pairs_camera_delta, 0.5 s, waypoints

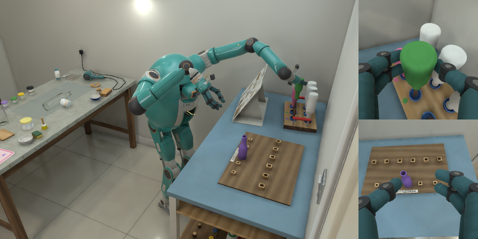R 196 -80 1469, 69 72 5, -43 47 -77, 47, tips 0 -32 146, 12 32 146, -12 32 147. L 743 -230 1893, 65 12 75, 67 38 -64, 38, tips 0 28 145, 12 -27 146, -12 -27 146. Base. Camera 1037, -1 -86 -51

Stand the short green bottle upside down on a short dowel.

R: position x=+0 y=+0 z=+0 grip=+1 thumb thumb_x=+0 thumb_y=+0 thumb_z=+0 index index_x=+0 index_y=+0 index_z=+0 middle middle_x=+0 middle_y=-1 middle_z=+0 | L: position x=+0 y=+38 z=+24 rotation rx=-0.9 ry=-0.9 rz=+1.3 grip=-15 thumb thumb_x=+0 thumb_y=-22 thumb_z=-8 index index_x=+0 index_y=+19 index_z=-5 middle middle_x=+0 middle_y=+18 middle_z=-5 | base forward=+0 left=+0 turn_left=+0.0
